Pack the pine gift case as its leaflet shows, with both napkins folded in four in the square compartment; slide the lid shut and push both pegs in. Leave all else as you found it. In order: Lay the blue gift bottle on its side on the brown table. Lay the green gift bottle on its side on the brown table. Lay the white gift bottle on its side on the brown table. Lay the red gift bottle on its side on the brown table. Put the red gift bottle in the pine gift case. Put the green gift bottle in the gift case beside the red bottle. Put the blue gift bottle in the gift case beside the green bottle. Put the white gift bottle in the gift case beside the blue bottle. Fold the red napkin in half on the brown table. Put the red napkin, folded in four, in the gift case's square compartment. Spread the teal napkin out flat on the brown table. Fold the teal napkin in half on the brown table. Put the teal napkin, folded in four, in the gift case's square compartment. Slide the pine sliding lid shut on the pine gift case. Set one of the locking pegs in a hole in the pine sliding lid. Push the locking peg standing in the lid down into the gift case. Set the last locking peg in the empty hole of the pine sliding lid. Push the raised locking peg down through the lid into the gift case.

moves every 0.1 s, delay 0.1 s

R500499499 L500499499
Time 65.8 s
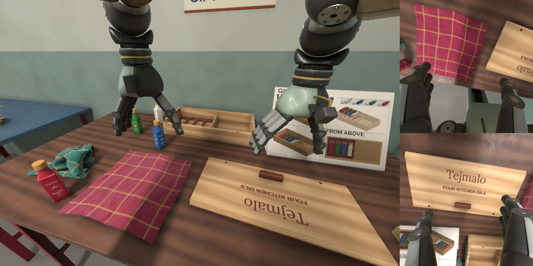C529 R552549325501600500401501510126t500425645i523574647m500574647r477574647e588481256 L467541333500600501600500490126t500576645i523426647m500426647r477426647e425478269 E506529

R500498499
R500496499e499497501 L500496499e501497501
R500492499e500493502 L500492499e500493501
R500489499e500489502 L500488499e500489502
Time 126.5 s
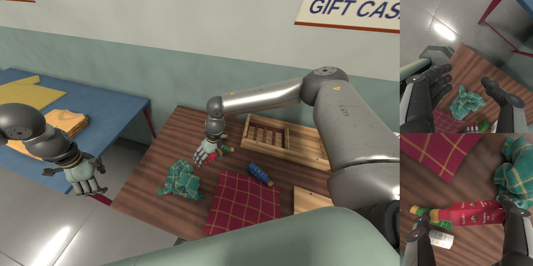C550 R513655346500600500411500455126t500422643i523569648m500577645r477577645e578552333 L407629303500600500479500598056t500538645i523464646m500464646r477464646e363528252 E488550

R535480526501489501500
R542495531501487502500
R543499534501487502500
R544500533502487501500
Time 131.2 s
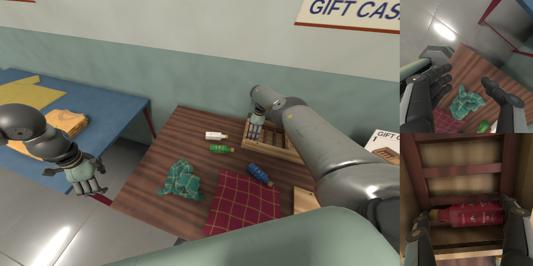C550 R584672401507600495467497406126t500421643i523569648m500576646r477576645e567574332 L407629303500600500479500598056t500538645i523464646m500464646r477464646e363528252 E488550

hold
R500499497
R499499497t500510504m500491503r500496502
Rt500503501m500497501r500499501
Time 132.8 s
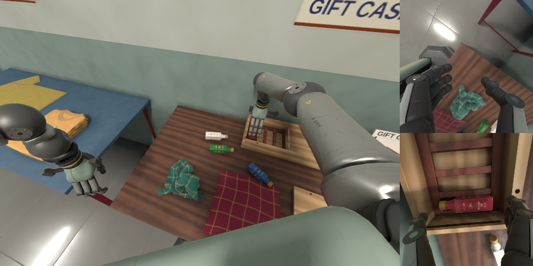C550 R583658401508600495465498406126t500416640i523581643m500582642r477582642e574560334 L407629303499600500479500598056t500538645i523464646m500464646r477464646e363528252 E488550

R464490476502525501500
R459496474502528501500m500502499r500501499
R458497474502529501500e514498495
R458499473501530501500i500501500e507498498
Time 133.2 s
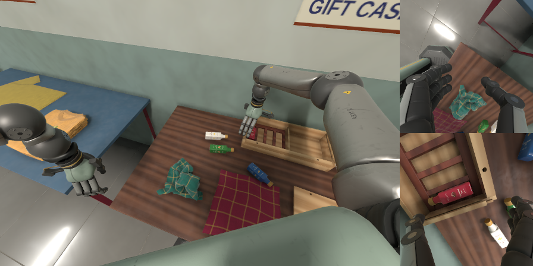C550 R570653393506600496438500422126t500412637i523587638m500587638r477587638e587553330 L407629303499600500479500598056t500538645i523464646m500464646r477464646e363528252 E488550

R459499474501530502500e504498499
R459500474501530502500e500497500
R460500474501530501500
R460500474501530501500
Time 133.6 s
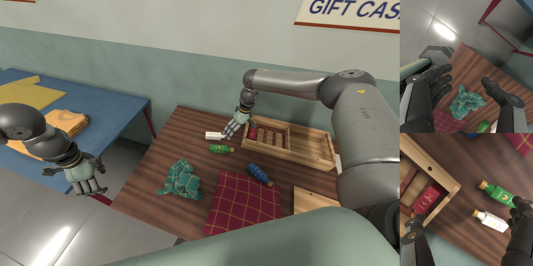C550 R552652382503600497410501457126t500411637i523588638m500587638r477587638e590551329 L407629303500600500479500598056t500538645i523464646m500464646r477464646e363528252 E488550

R460502474502529501500e492502504
R467511478501525501500e488502504
R473520482501520501500
R485525489500512501500
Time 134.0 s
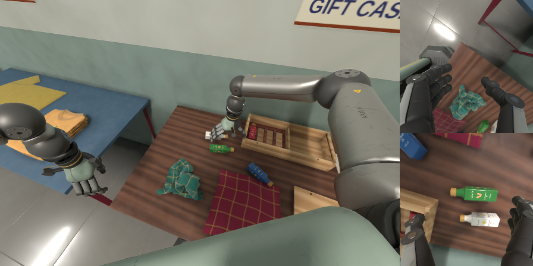C550 R535654372501600499400501497126t500411637i523588638m500587638r477587638e588552330 L407629303499600500479500598056t500538645i523464646m500464646r477464646e363528252 E488550

R495523496
R501513500
R502504499
hold
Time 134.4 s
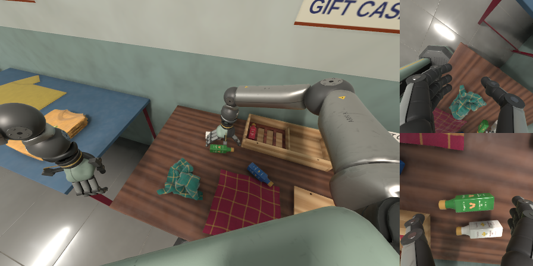C550 R531664370500600499400500507126t500411637i523588638m500587638r477587638e585558331 L407629303499600500479500598056t500538645i523464646m500464646r477464646e363528252 E488550

hold
hold
hold
R501500500
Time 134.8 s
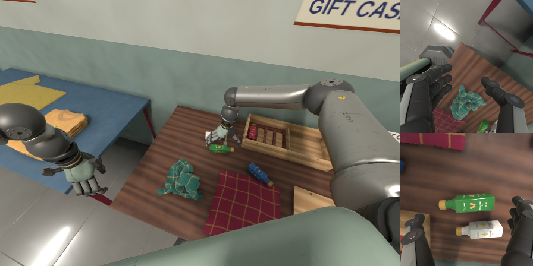C550 R531664370500600499400500507126t500411637i523588638m500587638r477587638e585558331 L407629303499600500479500598056t500538645i523464646m500464646r477464646e363528252 E488550

hold
hold
R501499499
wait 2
R501506500
R500514500500499500500
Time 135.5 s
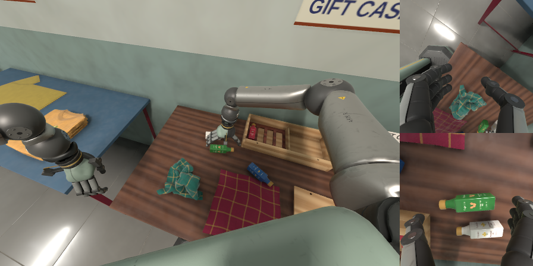C550 R532664370500600499400500507126t500411637i523588638m500587638r477587638e585558331 L407629303499600500479500598056t500538645i523464646m500464646r477464646e363528252 E488550

R500521500
R500522500501499500500t500502501i500498501m500498501
R501519499t500505504i500495504m500495504r500496503
R501513499t500509506i500491506m500492506r500493506
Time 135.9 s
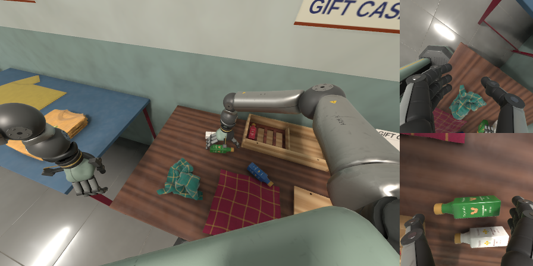C550 R532672370500600499400500506126t500411637i523587638m500587638r477587638e583563331 L407629303500600500479500598056t500538645i523464646m500464646r477464646e363528252 E488550

R501507499t500511507i500489507m500490507r500490507
Rt500511505i500488505m500488505r500488506
Rt500505503i500494503m500497501r500493504
Rt500499499i500501500m500497501r500499501
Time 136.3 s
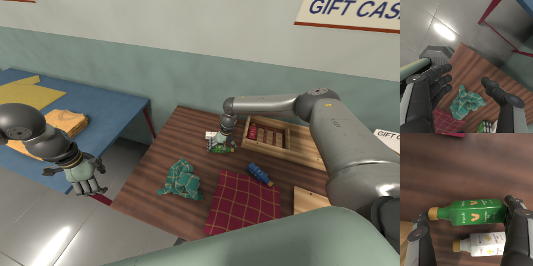C550 R532676370500600500400500505126t500420642i523578644m500580644r477580644e582565331 L407629303499600500479500598056t500538645i523464646m500464646r477464646e363528252 E488550

Rt500504502i500501500m500496502r500498501
Rt500510504i500496501m500493503r500495502
Rt500514506i500493503m500492504r500492503
Ri500494502r500494502
Rt500516506i500493503m500489504r500491503
Rr500492503
R500498499r500493503
R500488499
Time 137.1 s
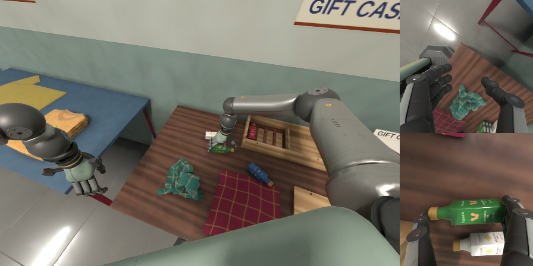C550 R532676370500600500400500505126t500421643i523574646m500577645r477575646e582565331 L407629303500600500479500598056t500538645i523464646m500464646r477464646e363528252 E488550

R500475499
R501460499
R502451499500499500500e509473499
R508448502500496501500e512471498
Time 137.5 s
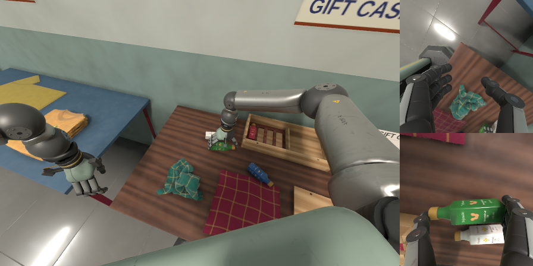C550 R532669370500600500400500505126t500421643i523574646m500576645r477576646e585560330 L407629303499600500479500598056t500538645i523464646m500464646r477464646e363528252 E488550

R516455504500491501500e515474495
R529470510501483501500e519482492
R540486515502477501500e522489490
R545496517503475502500e523495488
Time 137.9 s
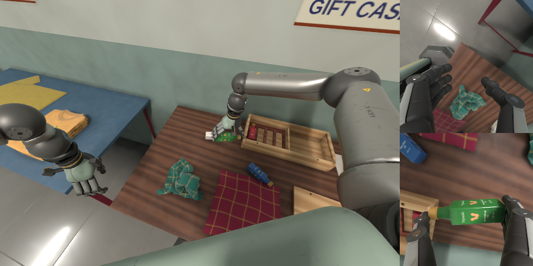C550 R538648373499600501400499491126t500421643i523574646m500576645r477576646e593549328 L407629303500600500479500598056t500538645i523464646m500464646r477464646e363528252 E488550

R545498518503474502500e521495489
R545500516503474502500e517496490
R544499517503474502500
R545500517503474502500
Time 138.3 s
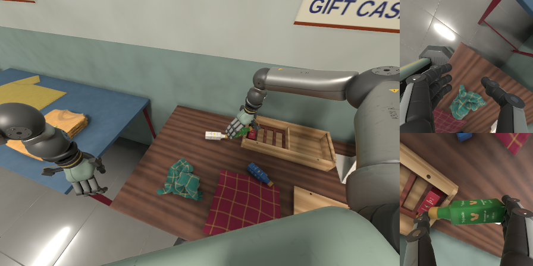C550 R557647381495600503411497455126t500421643i523574646m500576645r477576646e602547323 L407629303499600500479500598056t500538645i523464646m500464646r477464646e363528252 E488550

R545500517503474502500
R545500517503474501500
R545499517503474501500
R544500518504474502500
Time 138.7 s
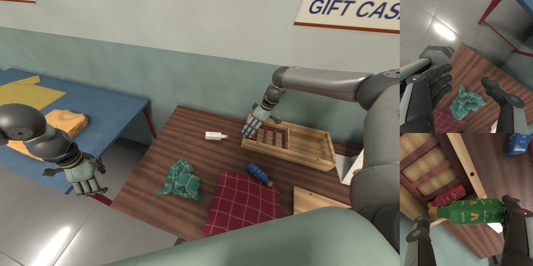C550 R577648389491599503435496424126t500421643i523574646m500576645r477576646e606546320 L407629303499600500479500598056t500538645i523464646m500464646r477464646e363528252 E488550

R542503517503475502500e486512510
R531512511502482501500e484520511
R518520506502489500500t500516506i500495502r500494502
R507521502
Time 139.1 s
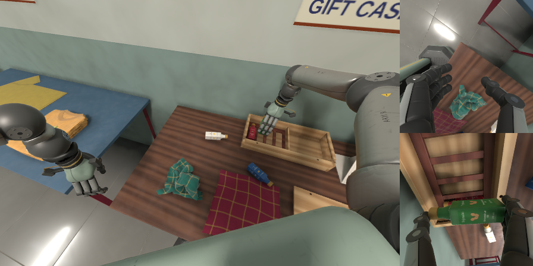C550 R594650396486599503465497407126t500421643i523574646m500576645r477576646e602550323 L407629303499600500479500598056t500538645i523464646m500464646r477464646e363528252 E488550

R502516499
R500508497
R499501498500500500500
hold
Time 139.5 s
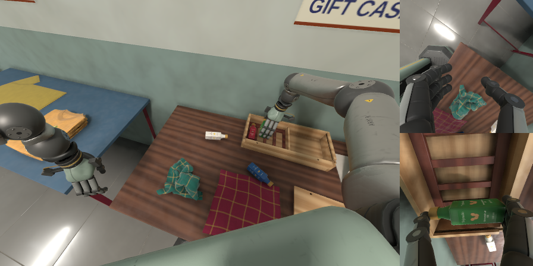C550 R596658397486599503468499405126t500421643i523574646m500576645r477575646e600555324 L407629303499600500479500598056t500538645i523464646m500464646r477464646e363528252 E488550

hold
hold
hold
R499498498
R499497497
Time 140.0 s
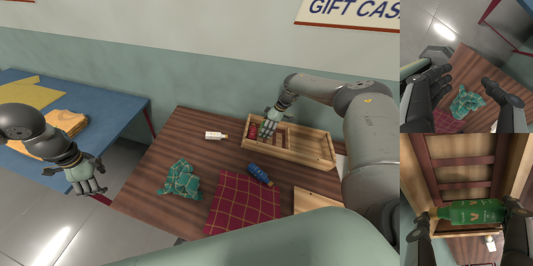C550 R596658397486599503469498405126t500421643i523574646m500576645r477575646e600555324 L407629303499600500479500598056t500538645i523464646m500464646r477464646e363528252 E488550

hold
hold
R499499499500499500500
hold
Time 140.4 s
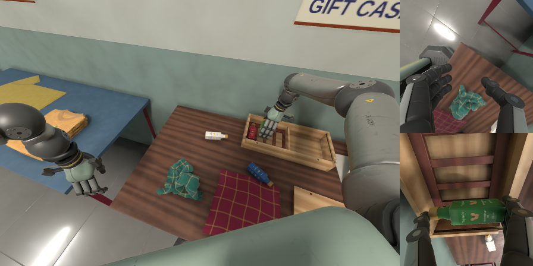C550 R596657397486599503469498405126t500421643i523574646m500576645r477575646e600555324 L407629303499600500479500598056t500538645i523464646m500464646r477464646e363528252 E488550

R500501498
R501504497
R502509497501501500500
R503514498
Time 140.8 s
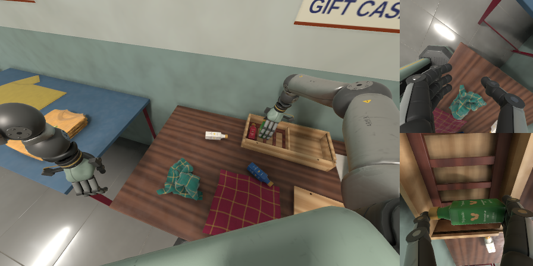C550 R596659397486599503469498405126t500421643i523574646m500576645r477575646e600556324 L407629303499600500479500598056t500538645i523464646m500464646r477464646e363528252 E488550

R503516499
R501515500
R500512500t500517506i500495502r500495502
R501511499
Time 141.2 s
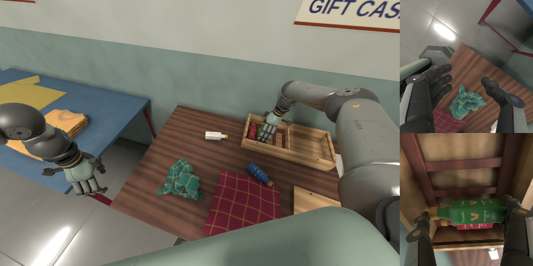C550 R597666397486599503469499405126t500421643i523574646m500576645r477575646e598561325 L407629303499600500479500598056t500538645i523464646m500464646r477464646e363528252 E488550

R501509499
R500505499
R500503496500500499500
R500501493499500497500
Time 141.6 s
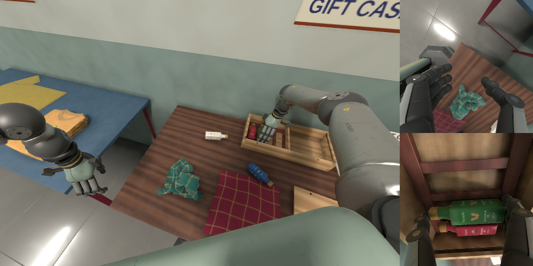C550 R597670397486599503469499405126t500421643i523575646m500577645r477576646e595564326 L407629303499600500479500598056t500538645i523464646m500464646r477464646e363528252 E488550

R499500494498500493500
R498501496496500489500
R497503498495500489500
R498503500497500492500
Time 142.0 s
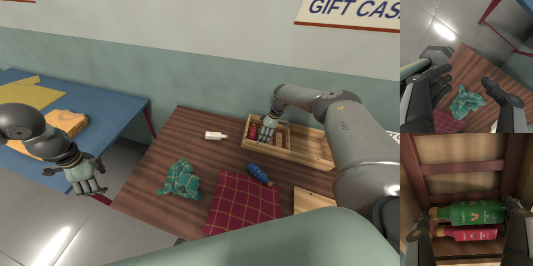C550 R597671396497600500469499405126t500421643i523574646m500577645r477576646e592564327 L407629303499600500479500598056t500538645i523464646m500464646r477464646e363528252 E488550

R499502500
R500499499500500499500
R500498498
hold
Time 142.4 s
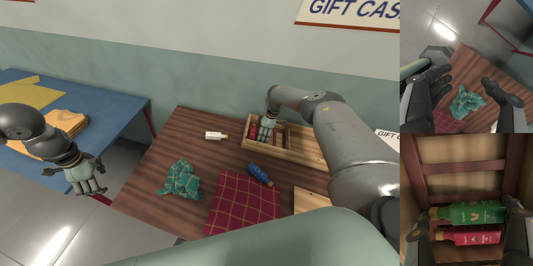C550 R596672397502600498469499405126t500421643i523574646m500577645r477576645e586566329 L407629303499600500479500598056t500538645i523464646m500464646r477464646e363528252 E488550

hold
R500500498t500509503i500498500m500494502r500497501
Rt500499500i500500501m500500501r500500501
Ri500501500m500501500r500501500
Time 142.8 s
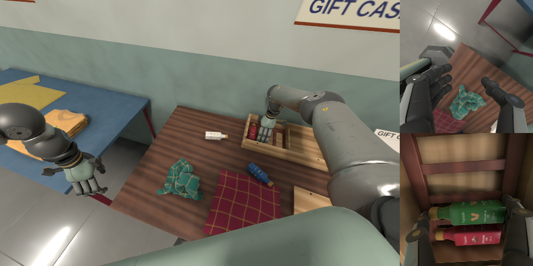C550 R596673397502600498469499405126t500421643i523574646m500577645r477576645e585566329 L407629303499600500479500598056t500538645i523464646m500464646r477464646e363528252 E488550

Rt500499500
Rt500501500i500501499m500500499r500500499
R500497498t500500499m500501499r500501499
R500491498t500496497i500506496m500505496r500505496
R499482498i500507496r500506496
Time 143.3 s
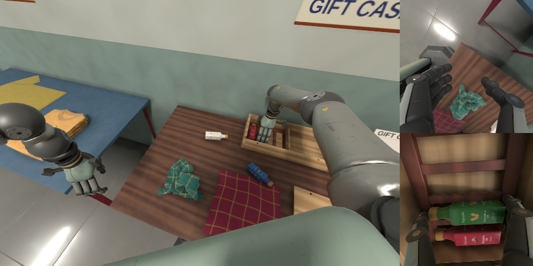C550 R596673397502600498469499405126t500419642i523576646m500579644r477578645e585566329 L407629303499600500479500598056t500538645i523464646m500464646r477464646e363528252 E488550

R499472498t500497498i500505497m500503498r500503498
R500466497t500500501i500502499m500500501e509482499
R499464495500502500500t500497499i500504498m500502499r500503499
R497467491500506500500t500495497i500506496m500504497r500505497
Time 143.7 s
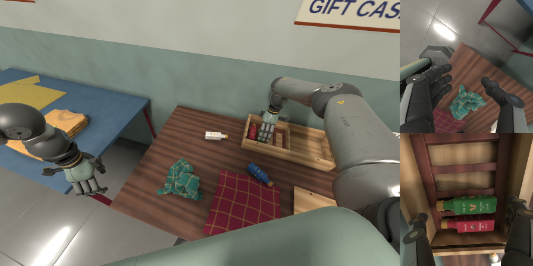C550 R596662397502600498468499405126t500416640i523582642m500583641r477582642e591559328 L407629303499600500479500598056t500538645i523464646m500464646r477464646e363528252 E488550

R495478482500515500500
R492488473500524500500t500497497
R491496468500528500500
R490498468500529500500
